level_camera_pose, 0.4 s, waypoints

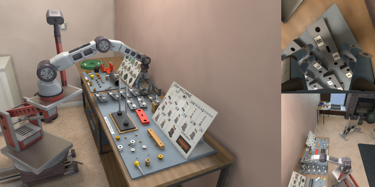R 54 736 1608, 0 100 0, 97 0 -22, 77, tips 18 -47 146, 18 46 147, -18 47 147, -18 -46 147. Base. Camera 798, 2 44 90, 100 -4 0
R513684652500600500597500478077t500500500i500500500m500500500r500500500 B500500500

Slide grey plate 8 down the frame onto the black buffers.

R513692652500600500597500478078
